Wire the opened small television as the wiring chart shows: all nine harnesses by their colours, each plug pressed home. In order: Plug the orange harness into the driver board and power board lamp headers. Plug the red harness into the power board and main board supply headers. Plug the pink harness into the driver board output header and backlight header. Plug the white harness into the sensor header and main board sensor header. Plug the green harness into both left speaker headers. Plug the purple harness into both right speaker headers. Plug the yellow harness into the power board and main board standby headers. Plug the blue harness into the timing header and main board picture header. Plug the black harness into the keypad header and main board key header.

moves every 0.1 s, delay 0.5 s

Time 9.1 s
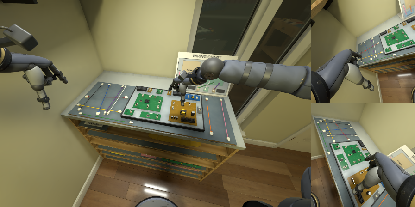C546 R526598359484598492455500590072t515488623i515606624m506544574r490540566l478539559e614543300 L426557319500600500511500401072t515512623i515394624m506457574r490460567l478461560e378505231

L467503500502495495500e486526485
L465507501502495495500e484533487
L466512501502495494500e484540489
L468518503502496493500e485546493
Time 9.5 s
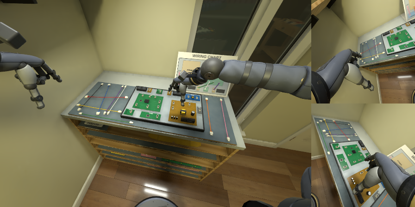C546 R526598359484598492455500589072t515488623i515606624m506544574r490540566l478539559e614543300 L419557320503600503515503401072t515512623i515394624m506457574r490460567l478461560e374511228

L473524505501498493500e486550497
L480529507500500493500e489552504
R500500500 L489534511500502493500e492554511
L499536515500504493500e496555518
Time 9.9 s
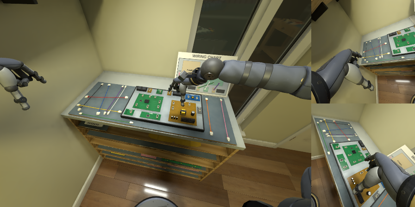C546 R526598359484598492455500589072t515488623i515606624m506544574r490540566l478539559e614544300 L405560320511599507523505403072t515512623i515394624m506457574r490460567l478461560e367526222

L510537519499507494500e500551524
L522536523499510495500e505548533
L532533525499512497500e509545539
L541529527499513498500e513539543
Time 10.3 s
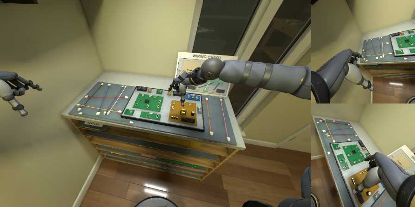C546 R526598359484598492455500589072t515488623i515606624m506544574r490540566l478539559e614544300 L396572324523597509524503403072t515512623i515394624m506457574r490460567l478461560e363549224

L547524527499515500500e516532546
L551519525500516502500e519525546
L552514522501516503500e521518544
L551509519502515504500e521512541
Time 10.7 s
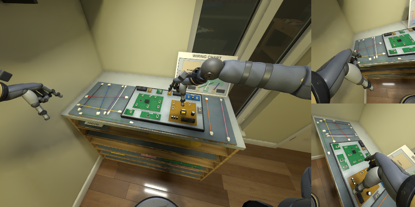C546 R526598359485598492455500589072t515488623i515606624m506544574r490540566l478539559e614543300 L405588333531595503510500400072t515512623i515394624m506457574r490460567l478461560e364571237

L548506515502514505500e521507538
L544503512502513505500e520504534
L539501509502511505500e518501528
L531501507502509504500e515500522
